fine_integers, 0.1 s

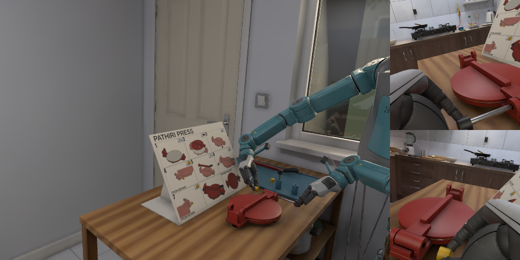R 486 -186 42, -33 51 -80, 69 70 17, 4, tips 15 34 124, 15 60 125, 6 45 62. L 359 -58 42, 50 -28 -82, -68 -71 -18, 7, tips 15 -31 124, 16 -60 125, 7 -45 63. Base. Camera 758 780 466, -3 -98 -21, -100 2 4
48591,-18637,4170,-9083,-24073,-5191,433,1535,3353,12441,1548,6048,12537,644,4524,6245,35874,-5801,4176,27007,-11692,9231,659,1533,-3118,12381,1550,-6046,12525,677,-4508,6301,0,0,0

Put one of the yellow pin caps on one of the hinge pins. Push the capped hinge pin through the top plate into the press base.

48602,-18650,4176,-9091,-24074,-5191,0,1620,4756,11960,1762,4646,12044,640,4525,6234,36102,-6030,4181,26992,-11689,9244,0,1599,-4484,11931,1781,-4723,12114,670,-4460,6324,-3,-3,0
